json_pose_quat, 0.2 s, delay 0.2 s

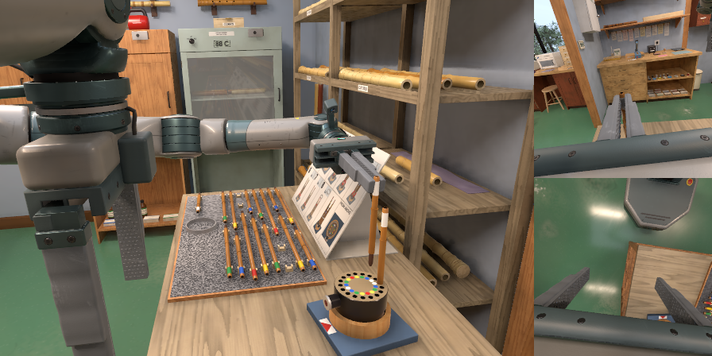R 469 -231 277, 0 0 -100, 0 100 0, 128. L 836 54 272, 8 -98 -18, -100 -8 0, 9. Base. Camera 567 -526 489, 13 94 -31, 99 -14 -3
{"right": {"position": [0.469, -0.231, 0.277], "rotation": [0.001, 0.000, -1.000, 0.000], "gripper": 0.128}, "left": {"position": [0.836, 0.054, 0.272], "rotation": [0.435, 0.565, -0.520, 0.470], "gripper": 0.009}, "base": [0.000, 0.000, 0.000]}

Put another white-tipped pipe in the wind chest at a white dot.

{"left": {"position": [0.841, 0.041, 0.262], "rotation": [0.435, 0.564, -0.518, 0.473], "gripper": 0.000}}
